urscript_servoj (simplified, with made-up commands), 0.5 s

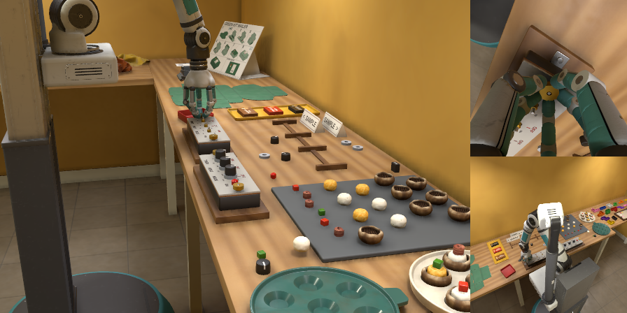R joints -17 32 128 -11 21 52, 440 99 77, 0 -7 -100, 91 -42 3, 20, tips 0 -17 147, 17 -6 147, 11 15 147, -11 15 146, -16 -5 146. Torso joints 771. Base. Camera 85 -1639 528, 25 91 -32, 96 -27 -1
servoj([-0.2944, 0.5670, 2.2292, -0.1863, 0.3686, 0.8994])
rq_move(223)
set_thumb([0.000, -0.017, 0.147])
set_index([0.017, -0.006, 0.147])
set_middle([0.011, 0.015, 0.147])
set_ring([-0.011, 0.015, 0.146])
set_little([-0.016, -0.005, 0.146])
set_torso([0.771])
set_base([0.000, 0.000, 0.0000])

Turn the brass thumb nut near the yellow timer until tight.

servoj([-0.2577, 0.5863, 2.1849, -0.0269, 0.4414, 1.9066])
rq_move(247)
set_thumb([0.000, -0.008, 0.142])
set_index([0.005, 0.001, 0.139])
set_middle([0.000, 0.001, 0.138])
set_ring([-0.002, 0.004, 0.139])
set_little([-0.002, -0.003, 0.138])
set_base([0.000, 0.000, -0.0003])
